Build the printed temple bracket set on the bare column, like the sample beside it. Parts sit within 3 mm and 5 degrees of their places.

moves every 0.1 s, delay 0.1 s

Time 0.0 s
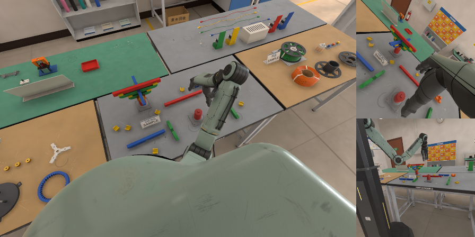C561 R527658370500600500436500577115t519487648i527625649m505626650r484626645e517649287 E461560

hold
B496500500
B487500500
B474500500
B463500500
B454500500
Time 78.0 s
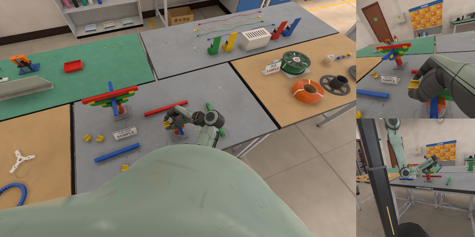C560 R486680342431569477469501595016t520531649i521578651m508554576r487551567e505665250 E510560

Rt500499500
Rt500495500i499505500m500500501r500500501
Rt500493499i499509499m500501504r500498506
Rt500495500m500498508r500498509
Rt500499500i499504500m499500507r500498509
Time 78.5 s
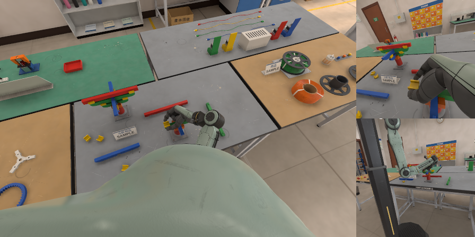C560 R486680342431569477469501595023t519526649i520583650m508554577r487550569e506665250 E510560

Ri500501500m499500507r500499506
Rm500498505r500500504
R501497500m500499505
R504491501m500500502
R508486503m500501502
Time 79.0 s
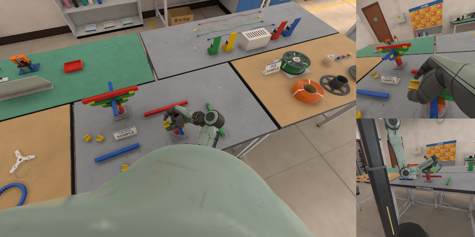C560 R486680342431569477469501595025t519525649i520587650m508552588r487548579e506665250 E510560

R511484504m500500501
R515484505
R517487506
R516491505
R512495504
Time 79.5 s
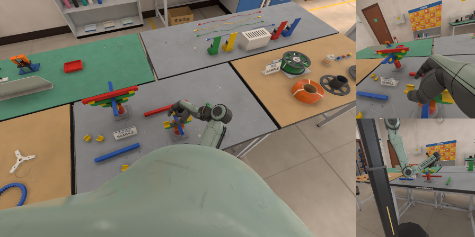C560 R493672344431569478470501595025t519525649i520587650m508552589r487549579e509664256 E510560

R507497503
hold
hold
hold
R500500500
R501500502 B499500500
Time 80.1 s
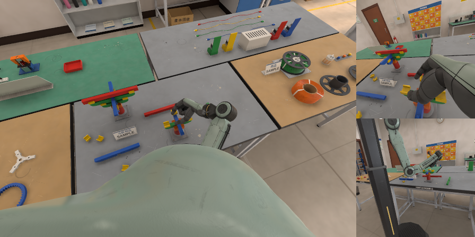C560 R496670346431569477469501595025t519525649i520587650m508552589r487549579e511663259 E510560

R501500505 B497500500
R501499506 B494500500
R501499507 B492500500
R502500508 B490500500
R502500511 B489500500
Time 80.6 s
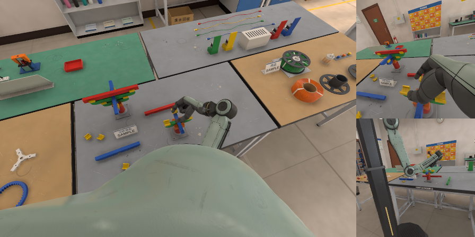C560 R497670349431569477469501595025t519525649i520587650m508552589r487549579e512663262 E510560

R502500513 B487500500
R502500514 B486500500
R502500514 B485500500
R503499514 B485500500
R503500514 B485500500
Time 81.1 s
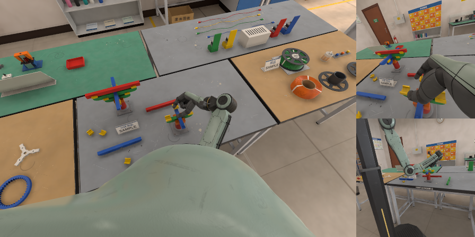C560 R498670356431569477469501595025t519525649i520587650m508552589r487549579e515661268 E510560

R503500515 B485500500
R503500515 B485500500
R502500515 B485500500
R502500513 B486500500
R502499512 B487500500
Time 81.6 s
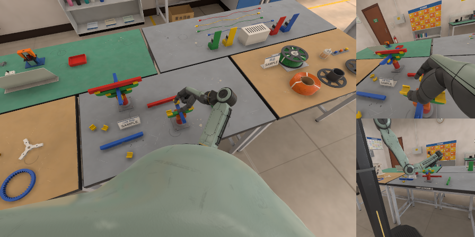C560 R499670364431569477469501595025t519525649i520587650m508552589r487549579e517658274 E510560

R502500511 B489500500
R502500510 B490500500
R501500508 B492500500
R501500506 B494500500
R501500504 B496500500
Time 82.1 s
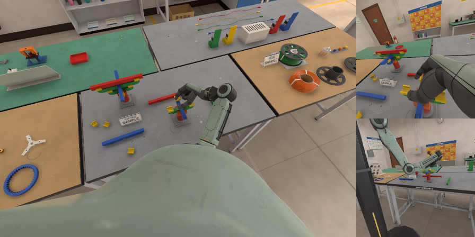C560 R500670370431569477469501595025t519525649i520587650m508552589r487549580e519656279 E510560

hold
R500500501
hold
hold
hold
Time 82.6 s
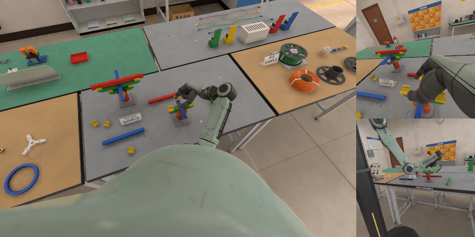C561 R500670371431569477469501595025t519525649i520587650m508552589r487549579e519656280 E510560

R491498498500501499500t500499500i500501500
R480496497500503497500
R467495496500506495500
R457493495500507494500
R451491493500508493500
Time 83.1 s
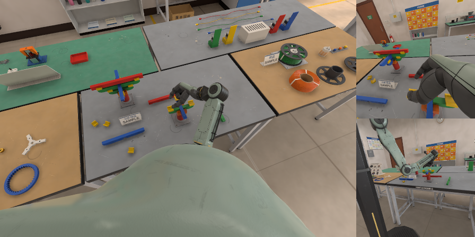C561 R490668369434573481476503597027t519525649i520588650m508552589r487549580e514658276 E510560

R449491493500508492500
R448491493500508492500
R448491494500509493500
R449491494500509493500
R450490494501508493500
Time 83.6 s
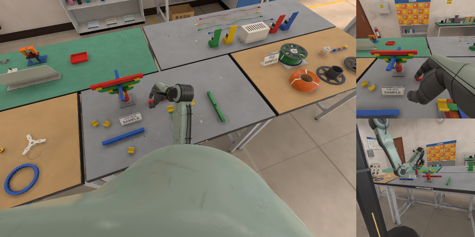C560 R464664367442581490491505599027t519524649i520588650m508552589r487549580e502662268 E510560

R450491493501507493500
R450492494500508493500
R450495494500508493500
R451501494500508493500
R452511495500508493500
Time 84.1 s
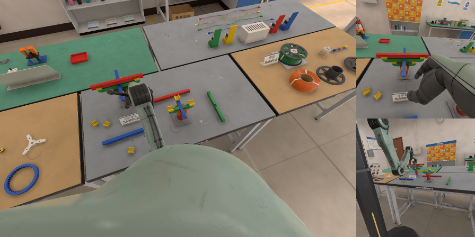C560 R434661363455589500509505599027t519524649i520588650m508552589r487549580e491661269 E510560

R454520495500507493500
R459529495500506494500
R465537495500505495500
R469541496500505495500
R470542496501505496500
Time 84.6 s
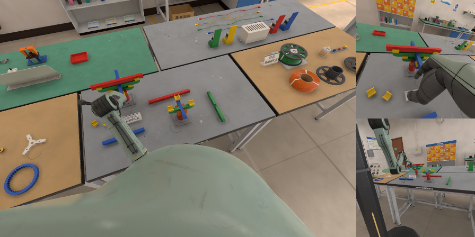C560 R411676360467594504522503597027t519524649i520588650m508552590r487549580e479659268 E510560

R470541497501505496500
R471540497500505496500
R475535497500504496500
R480529497500503497500
R486521498500503498500
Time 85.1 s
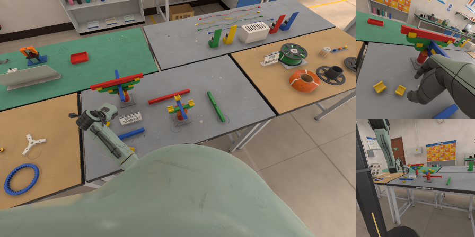C561 R396697359476597507531501595027t519524649i520588650m508552590r487549580e470656269 E510560

R491513499
R495507500
R498503500
R500501500500500500500
hold
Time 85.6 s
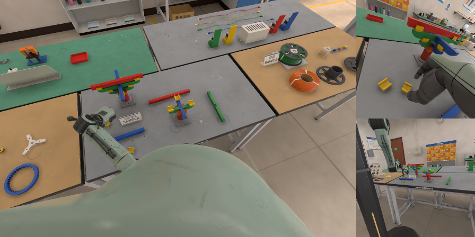C560 R392703359477597508533500594027t519524649i520588650m508552590r487549580e466654270 E510560

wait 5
R500500499
hold
R500500499
hold
hold
R497506501
R495513502500501500500
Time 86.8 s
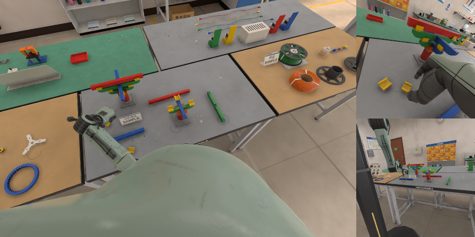C560 R392703358477597508533500594027t519524649i520588650m508552590r487549580e466655270 E510560

R494517502
R495518502t500502500i500499500
R495515502t500506500i500496500
R496511501
R499506500t500505500i500496500
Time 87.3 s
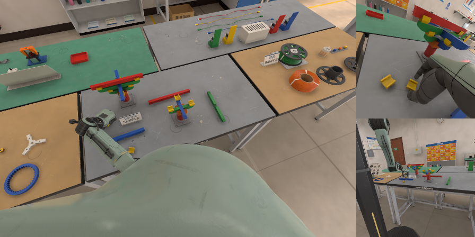C561 R390711359477597508534500594026t519525649i520588650m508552590r487549580e464653271 E510560

R500502500t500504500i500496500
Rt500504500i500495500
Rt500504500i500495500
Rt500504500i500495500
Rt500500499i500499500
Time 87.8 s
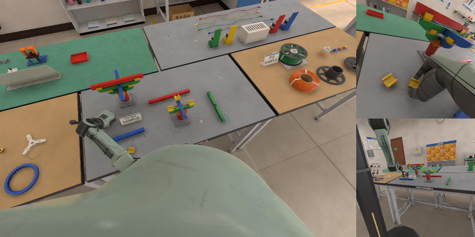C560 R389713359477597508534500594015t520533649i520581650m508552589r487549580e463653271 E510560

Rt500504499i500496499m500500499r500500499
Rt500508498i501492498m500500496r500500497
Rt501510498i502490498r500500496
Rm500500496
Rt501510498i501490498m500500496r500500497
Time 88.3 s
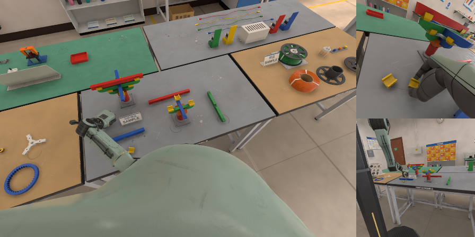C560 R389713359477597508534500594012t519535648i520579650m508552586r487549577e463653271 E510560

Rm500500496r500500497
R501498500m500500496r500500497
R503491499m500500496r500501497
R505483498m500500496r500501497
R510477498500501500500
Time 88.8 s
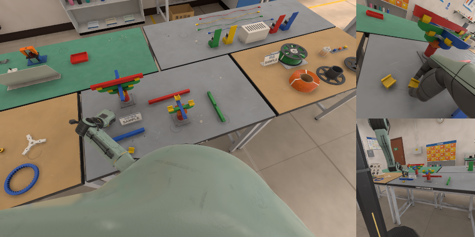C561 R389711359477597508534500594012t519535649i520579650m508553580r487549572e464653271 E510560

R516473498500502500500m500501497r500501497
R526472498500505500500
R536473499500508499500
R542474499500509499500m500501499r500502499
R545474499500510500500
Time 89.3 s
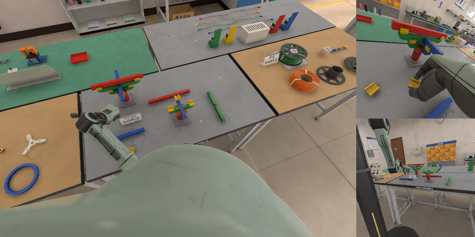C560 R404695358478597511542500591013t519535649i520579650m508554576r487550568e470656268 E510560

R546476498500511500500
R546477498500511499500
R547478499500511499500
R548480499499511499500
R548480499499511499500
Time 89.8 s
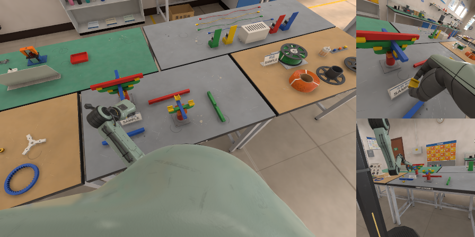C560 R429682357480597515559500580013t519535649i520579650m508554575r487552568e480660264 E510560

R547480499500511499500
R548480499500511499500
R548480499500511499500
R548481499500511499500
R549484499500511499500
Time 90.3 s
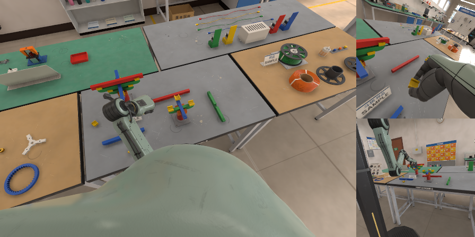C560 R456671357483597519574500567013t519535649i520579650m508554575r487552568e486662262 E510560

R551489499500512499500
R552495499500512499500
R551502499500512499500
R550508499500512499500
R549513499500511498500
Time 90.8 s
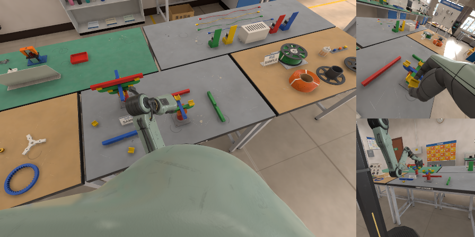C560 R484668356488597522587500549013t519535649i520579650m508554575r487552568e493663260 E510560

R546515499500510498500
R539515499500509499500
R531512500500508499500
R522508500500506499500
R513504500
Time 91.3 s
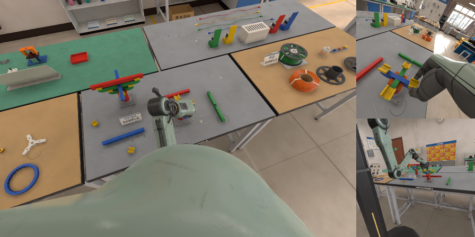C560 R506675355492597523594499534013t519535649i520579650m508554575r487552568e498664256 E510560

R507503500500502499500
hold
R501500500
hold
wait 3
R500503500501500501500
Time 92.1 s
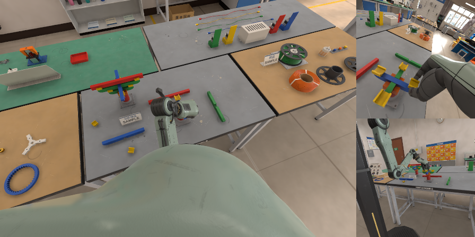C560 R509676355494597523595499532013t519535649i520579650m508554575r487552568e499664255 E510560

R500506501502499501500
R500507500
R500506499501500500500
R500505500
R500504501
